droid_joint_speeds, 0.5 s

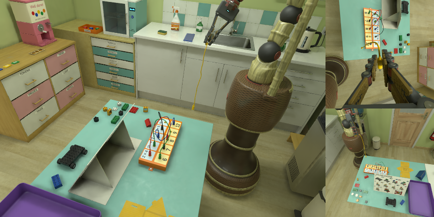R joints -47 -19 16 108 -6 48 135, 386 346 568, 35 28 -89, 93 4 38, 12. Torso joints 260. Base. Camera 289 1379 887, 23 -77 -60, -94 -33 6

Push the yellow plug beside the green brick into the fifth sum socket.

[0.01, 0.00, 0.00, 0.00, 0.01, 0.00, -0.02, 1.00, 0.000, -0.081, 0.168, -0.005]
